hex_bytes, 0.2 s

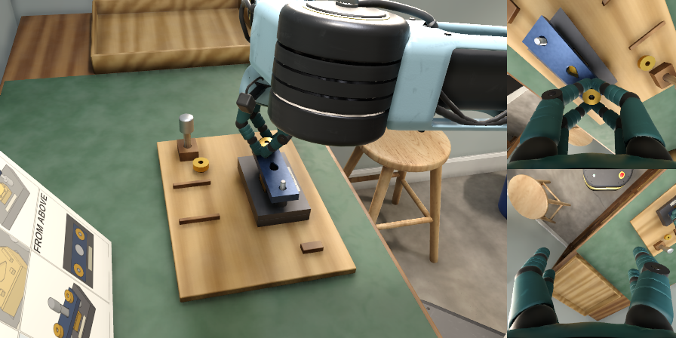R 139 220 936, 0 100 0, -47 0 -88, 112, tips 19 -66 131, 19 66 131, -19 66 131, -19 -66 131. L 41 451 627, 1 100 0, -89 1 45, 0, tips 19 6 130, 19 -6 130, -19 -5 130, -19 6 130. Camera 1334, 3 63 78, 100 -4 0

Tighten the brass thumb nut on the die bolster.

8008008008008008000008008008008008008008008008008008008007FE8077FF7F7806A6FDD28058F582E8006DB84A8006C984E800922847
